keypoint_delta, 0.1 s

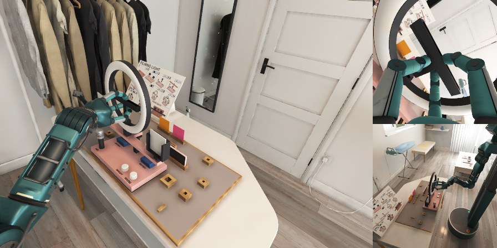R -187 314 629, 47 7 88, 78 -50 -38, 20, tips 0 -16 152, 19 11 152, -14 8 152. Base. Camera 595, 6 51 86, 99 -11 0

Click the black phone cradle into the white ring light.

R498507500515488494492503504t500514493i483487490m517488489
